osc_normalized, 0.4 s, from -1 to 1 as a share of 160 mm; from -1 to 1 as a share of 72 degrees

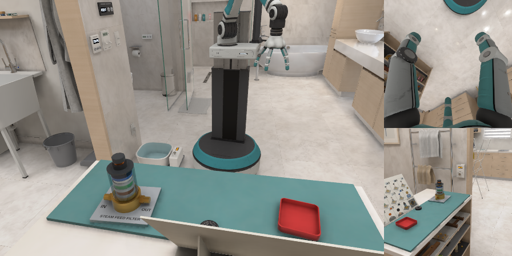R 495 336 233, 0 0 -100, 0 100 0, 158, tips 0 -90 147, 85 -28 147, 53 73 147, -53 73 147, -85 -28 147. Base. Camera 1887 363 553, -84 -30 -46, -32 95 -4

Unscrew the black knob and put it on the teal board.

[0.002, 0.000, 0.000, 0.000, 0.000, 0.000, -1.00, 0.000, 0.000, 0.000, 0.000, 0.000, 0.000, 0.000, 0.000, 0.000, 0.000, 0.000, 0.000, 0.000, 0.000, 0.000, 0.410, 0.028, 0.007]
